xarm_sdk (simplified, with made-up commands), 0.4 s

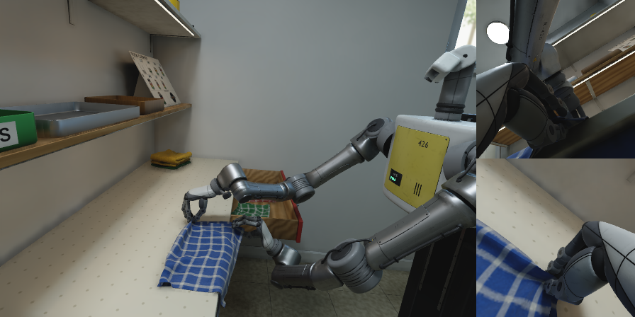R 800 -153 828, 21 -2 -98, 97 -7 22, 0, tips 16 36 134, 25 51 135, 7 53 136, -12 52 131. L 628 -149 812, 98 -18 -3, -3 0 -100, 9, tips 16 -33 134, 25 -58 136, 7 -59 135, -11 -58 132. Base. Camera 681 741 1313, -5 -96 -26, -100 3 7
right.set_servo_cartesian([799.5, -153.2, 828.2, 167.6, 0.1, 85.9])
right.set_gripper_position(0)
right.move_thumb(16.2, 36.0, 134.2)
right.move_index(24.5, 50.9, 134.6)
right.move_middle(7.1, 53.3, 136.4)
right.move_ring(-11.6, 51.8, 131.3)
left.set_servo_cartesian([628.1, -148.9, 812.1, -91.7, -0.3, -100.3])
left.set_gripper_position(74)
left.move_thumb(15.7, -33.1, 133.9)
left.move_index(25.3, -58.0, 135.8)
left.move_middle(6.5, -58.5, 135.3)
left.move_ring(-11.3, -57.9, 131.8)
base.move(0.0, 0.0, 0.0)

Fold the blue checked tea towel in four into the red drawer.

right.set_servo_cartesian([799.6, -153.5, 827.8, 167.6, 0.1, 85.8])
right.move_thumb(17.2, 48.4, 130.4)
right.move_index(22.5, 44.7, 131.8)
right.move_middle(5.8, 47.0, 133.9)
right.move_ring(-11.6, 51.7, 131.2)
left.set_servo_cartesian([627.6, -149.0, 808.0, -91.8, -0.3, -100.3])
left.set_gripper_position(4)
left.move_thumb(17.0, -41.5, 134.5)
left.move_index(25.3, -52.0, 134.8)
left.move_middle(6.5, -50.4, 135.4)
left.move_ring(-11.3, -51.8, 130.9)
